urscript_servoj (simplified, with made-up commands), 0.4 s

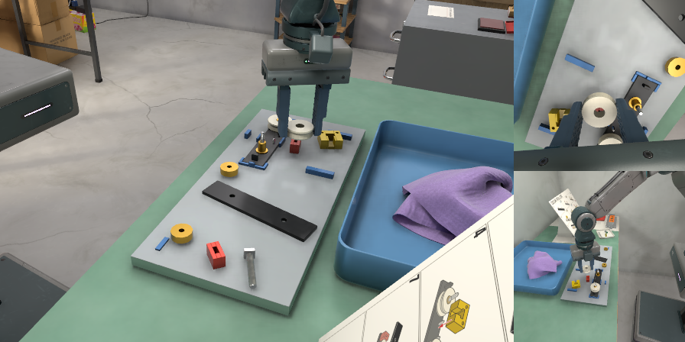R joints -9 46 25 85 -22 54 -88, 590 255 69, 0 0 -100, -77 -64 0, 38. Torso joints 481. Camera 844 -314 394, -41 73 -55, 86 51 3
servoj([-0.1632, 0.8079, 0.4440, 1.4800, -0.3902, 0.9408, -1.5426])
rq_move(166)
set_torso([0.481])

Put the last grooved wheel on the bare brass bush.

servoj([-0.1266, 0.7006, 0.4552, 1.6856, -0.3820, 0.8486, -1.5151])
rq_move(189)
